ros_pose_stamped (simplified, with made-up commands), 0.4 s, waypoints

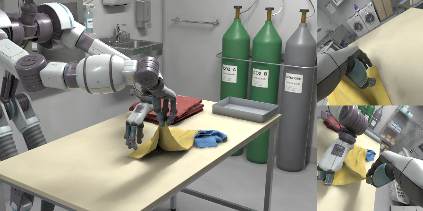R 912 -23 186, 0 -1 -100, 9 100 0, 0, tips 21 48 154, 30 65 155, 6 63 154. L 757 -9 56, 0 -2 -100, -20 98 -2, 45, tips 21 -26 153, 30 -91 154, 6 -91 154. Base. Camera 1883 -1396 764, -56 77 -29, 81 59 0
right_pose: {position: {x: 0.9124, y: -0.0229, z: 0.1861}, orientation: {x: 0.044, y: 0.999, z: -0.003, w: 0.001}}
right_gripper: {position: 0.0000}
right_thumb: {thumb_x: 0.0214, thumb_y: 0.0479, thumb_z: 0.1537}
right_index: {index_x: 0.0300, index_y: 0.0648, index_z: 0.1554}
right_middle: {middle_x: 0.0063, middle_y: 0.0632, middle_z: 0.1540}
left_pose: {position: {x: 0.7567, y: -0.0095, z: 0.0559}, orientation: {x: 0.101, y: -0.995, z: 0.012, w: 0.001}}
left_gripper: {position: 0.0448}
left_thumb: {thumb_x: 0.0208, thumb_y: -0.0257, thumb_z: 0.1528}
left_index: {index_x: 0.0300, index_y: -0.0909, index_z: 0.1545}
left_middle: {middle_x: 0.0058, middle_y: -0.0910, middle_z: 0.1545}
base: {forward: 0.0000, left: 0.0000, turn_left: 0.000}

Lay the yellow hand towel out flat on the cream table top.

right_pose: {position: {x: 0.9124, y: -0.0231, z: 0.1861}, orientation: {x: 0.044, y: 0.999, z: -0.002, w: 0.001}}
right_gripper: {position: 0.0004}
right_thumb: {thumb_x: 0.0231, thumb_y: 0.0676, thumb_z: 0.1467}
right_index: {index_x: 0.0290, index_y: 0.0514, index_z: 0.1504}
right_middle: {middle_x: 0.0065, middle_y: 0.0591, middle_z: 0.1519}
left_pose: {position: {x: 0.7621, y: -0.0121, z: 0.0237}, orientation: {x: 0.101, y: -0.995, z: 0.010, w: -0.004}}
left_gripper: {position: 0.0450}
left_thumb: {thumb_x: 0.0210, thumb_y: -0.0254, thumb_z: 0.1528}
left_index: {index_x: 0.0300, index_y: -0.0912, index_z: 0.1544}
left_middle: {middle_x: 0.0058, middle_y: -0.0913, middle_z: 0.1538}
base: {forward: 0.0000, left: 0.0001, turn_left: 0.000}
